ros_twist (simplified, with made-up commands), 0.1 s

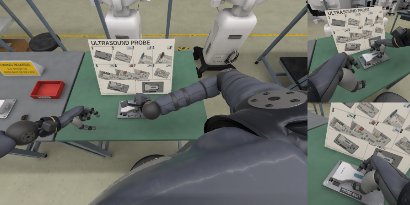R 438 -91 42, 20 36 -91, 89 -46 1, 21, tips 16 22 124, 15 71 126, 6 45 63, -10 42 56, -22 42 51. L 405 101 133, -31 -47 -82, -83 55 -1, 25, tips 15 -19 125, 15 -74 125, 7 -44 74, -10 -40 66, -21 -39 60. Base. Head -28 61. Camera 108 -31 666, 42 -23 -88, -47 -88 0

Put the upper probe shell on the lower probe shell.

right_twist: {linear: {x: 0.000, y: 0.000, z: 0.000}, angular: {x: 0.00, y: 0.00, z: 0.00}}
right_gripper: {position: 0.025}
right_thumb: {thumb_x: 0.000, thumb_y: 0.000, thumb_z: 0.000}
right_index: {index_x: 0.000, index_y: 0.000, index_z: 0.000}
right_middle: {middle_x: 0.000, middle_y: 0.000, middle_z: 0.000}
right_ring: {ring_x: 0.000, ring_y: 0.000, ring_z: 0.000}
right_little: {little_x: 0.000, little_y: 0.000, little_z: 0.000}
left_twist: {linear: {x: 0.000, y: 0.000, z: 0.000}, angular: {x: 0.00, y: 0.00, z: 0.00}}
left_gripper: {position: 0.025}
left_thumb: {thumb_x: 0.000, thumb_y: 0.000, thumb_z: 0.000}
left_index: {index_x: 0.000, index_y: 0.000, index_z: 0.000}
left_middle: {middle_x: 0.000, middle_y: 0.000, middle_z: 0.000}
left_ring: {ring_x: 0.000, ring_y: 0.000, ring_z: 0.000}
left_little: {little_x: 0.000, little_y: 0.000, little_z: 0.000}
cmd_vel: {linear: {x: 0.000, y: 0.000}, angular: {z: 0.00}}
head: {pan: 0.00, tilt: 0.00}
